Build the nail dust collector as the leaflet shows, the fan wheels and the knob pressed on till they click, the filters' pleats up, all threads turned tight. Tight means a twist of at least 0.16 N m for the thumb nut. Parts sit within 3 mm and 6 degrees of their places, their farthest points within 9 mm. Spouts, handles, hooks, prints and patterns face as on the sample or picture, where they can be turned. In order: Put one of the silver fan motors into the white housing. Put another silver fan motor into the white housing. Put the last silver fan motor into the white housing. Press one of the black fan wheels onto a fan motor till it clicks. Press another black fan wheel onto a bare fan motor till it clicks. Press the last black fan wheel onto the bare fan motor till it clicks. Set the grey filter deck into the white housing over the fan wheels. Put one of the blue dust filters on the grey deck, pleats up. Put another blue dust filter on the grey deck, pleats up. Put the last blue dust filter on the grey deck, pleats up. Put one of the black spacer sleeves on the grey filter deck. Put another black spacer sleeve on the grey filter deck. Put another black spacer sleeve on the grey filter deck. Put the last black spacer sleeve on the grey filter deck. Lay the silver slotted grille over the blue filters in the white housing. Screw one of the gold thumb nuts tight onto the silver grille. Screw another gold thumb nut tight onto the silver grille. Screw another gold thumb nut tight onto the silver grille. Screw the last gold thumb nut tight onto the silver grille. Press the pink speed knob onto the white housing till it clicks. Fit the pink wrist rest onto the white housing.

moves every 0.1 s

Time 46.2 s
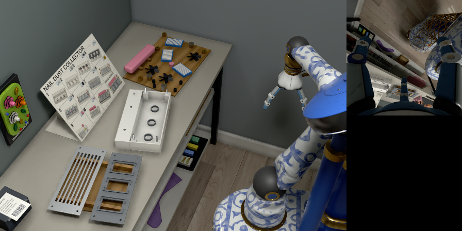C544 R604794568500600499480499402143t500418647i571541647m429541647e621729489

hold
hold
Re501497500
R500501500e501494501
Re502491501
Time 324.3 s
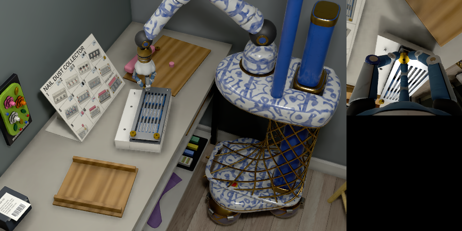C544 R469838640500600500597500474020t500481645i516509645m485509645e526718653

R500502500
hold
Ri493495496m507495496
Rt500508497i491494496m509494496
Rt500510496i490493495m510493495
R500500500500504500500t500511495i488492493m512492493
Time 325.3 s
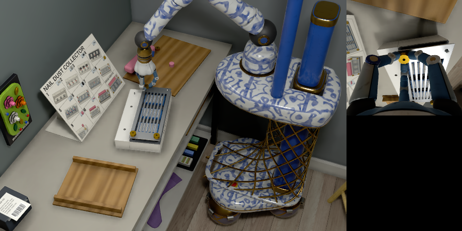C544 R469839640500600500559500420020t500481645i516508645m485508645e526717648

R500500500499560501500t500510495i489493494m511493494
R500500500500560501500t500511495i488493494m512492494
R500500501499560500500
R500500501499560500500e500503479
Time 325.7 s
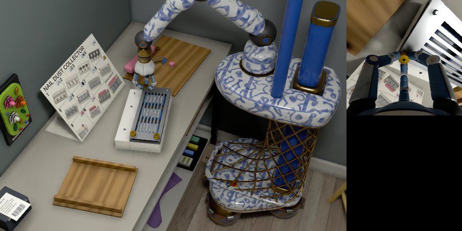C544 R469839640500600500476500403020t500482645i515509645m485509645e526717640

R500500501499560500500
R501500501499560500500
R501500501499560501500
R501500501500560501500
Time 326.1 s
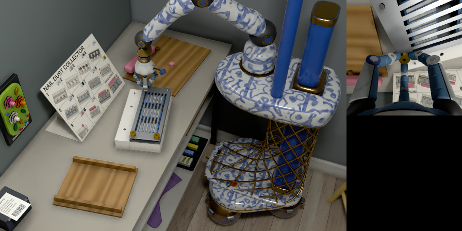C544 R469839640500600500410500457020t500483645i516509645m485509646e527719632

R501500501499560500500e501506478
R501500501499560500500
R501500500499560501500
R501500500500560501500
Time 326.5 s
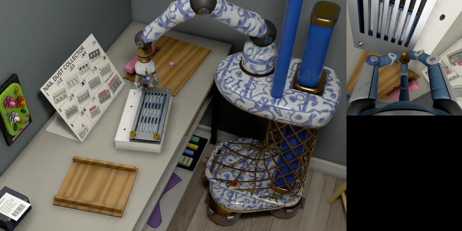C544 R469839640500600500405500532020t500483645i516509646m485509646e527721623

R501500501500560500500
R501500500499560500500
R502500500499560501500e501510480
R502500500499560501500
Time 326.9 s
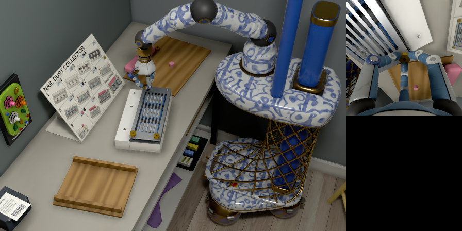C544 R469839640500600500464500593020t500482645i517508646m486509645e528725615

R501500500500560501500i486492492
R501500500500560500500
R501500500499560500500
R501500500499556501500e502512484
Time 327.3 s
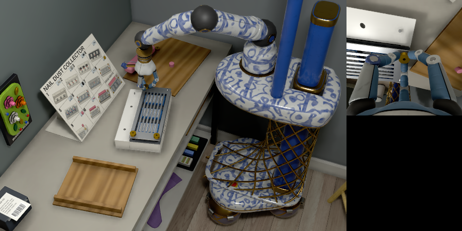C544 R469839640500600500549500587020t500482645i516508646m486508645e528730608

R501500500500535501500
R501500500501513500500
Ri486494493
hold
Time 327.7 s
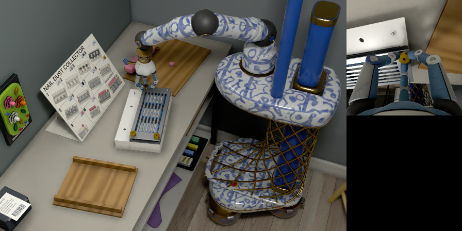C544 R469839640500600500574500567020t500482645i516508645m486508645e529732605

R501500500500504500500t500508496i489495495m508495495
R501500500499524500500t500503499i496498499m503498499
R501500500499547500500t500499500i501500500m499500500
R501500500500558500500t500499500m499501500
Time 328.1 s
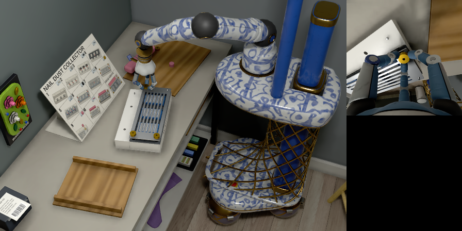C544 R469839640500600500596500528023t500480646i517508646m485509646e529734603

R501500500500553501500t500499500i502501500m498501500e501514487
R500500500500512500500t500499500i502502500m498501500
R500500501500467500500t500498500i503502500m497502500
R500500501500443499500t500498499e499488512
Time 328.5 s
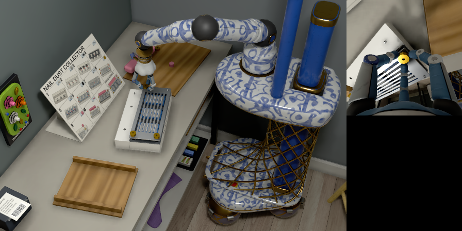C544 R469839640500600500596500529028t500477646i520509646m482510646e529735602

R500500501501438499500
R500500500501438500500t500499500i501501500m498501500
R500499501500439500500i501502500m498501500
R500499501500439499500t500499501m497502501e499488515
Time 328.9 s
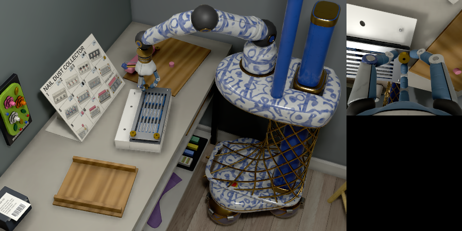C544 R470839640500600500536500593032t500476646i521511646m480511646e528729608

R499500500501439499500t500499501i501502501
R499500500501439500500
R500499501500439500500t500499500
R500499501501439499500
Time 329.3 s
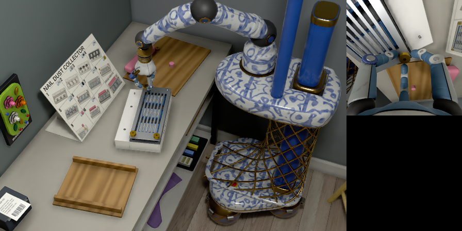C544 R470839640500600500450500587035t500475646i522512647m478513646e528725616

R499500500501439499500e499492517
R499500499501439499500
R500500500500438499500
R500499500500438499500
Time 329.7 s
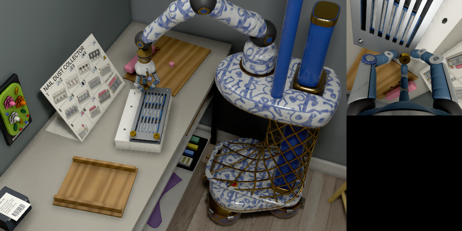C544 R469839640500600500401500514035t500474646i522512647m478513646e527721624

R500500500501439500500e499494518
R500500500501439500500
R500500500501439499500
R500500500501439499500
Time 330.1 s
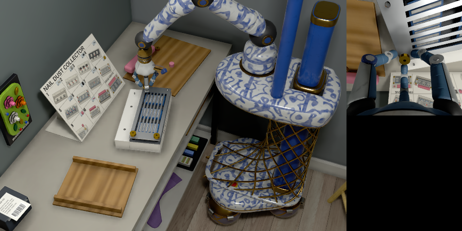C544 R469839640500600500427500432035t500474646i522512647m478513646e527719632

R500500499501439499500e499497518
R500500500501439499500
R500500500501440499500
R500500500500439499500
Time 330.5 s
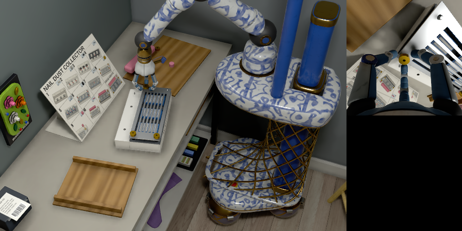C544 R469839640500600500497500400035t500474646i522513647m478513646e526718640

R501500500500439499500e500500519
R500500500501439500500
R500500500501443500500
R500500500500464500500
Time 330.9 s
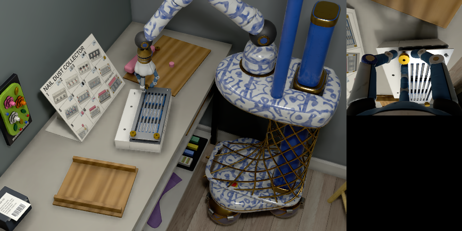C544 R469839640500600500579500439035t500474646i522512647m478513646e526718648

R500500501500487500500
R501500500500498500500
hold
hold
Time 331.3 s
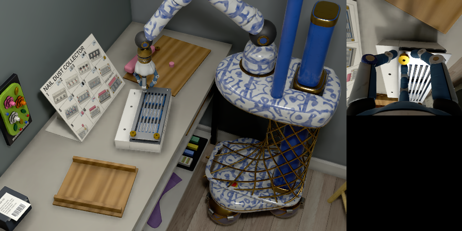C544 R469839640500600500582500443035t500474646i522512647m478513646e526718650

R500499500501476500500t500502500i497499500m502499500
R500499500501451500500t500507500i493496500m507496500
R501500501501440499500t500511500i490494500m510494500
R501500500501447499500t500506500i498499499m505497500e498509536
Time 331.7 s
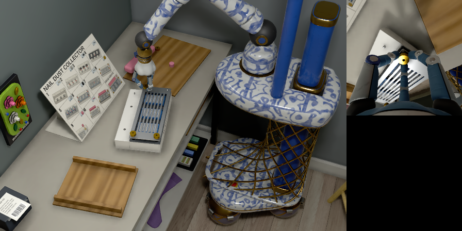C544 R470839640500600500600500506022t500480647i516509647m484509647e526719656

R500499499500488500500t500502498i495497497m504498497e499507526
R500499500499534501500t500507495i490495493m509495494
R500499499499557501500t500509495i487493493m512492492
R500498500499561501500t500511495i487493493m513492493
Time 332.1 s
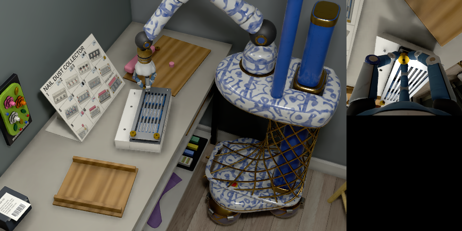C544 R469839640500600500592500462020t500481646i515508645m485509645e526720659

R500498501499561501500i486493493
R500498501499562500500m513492493
R500498501499562500500i488492493
R500498500499561501500m513491492
